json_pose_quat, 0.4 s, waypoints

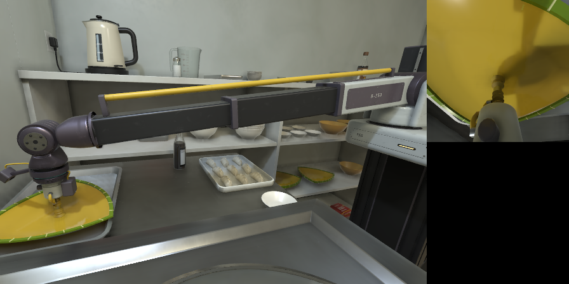R 1131 -24 9, 0 0 -100, 0 -100 0, 40. Camera 931 491 330, -32 -90 -28, -94 33 4
{"arm": {"position": [1.131, -0.024, 0.009], "rotation": [0.000, -1.000, 0.000, 0.000], "gripper": 0.040}}

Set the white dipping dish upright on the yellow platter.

{"arm": {"position": [1.117, -0.021, 0.051]}}
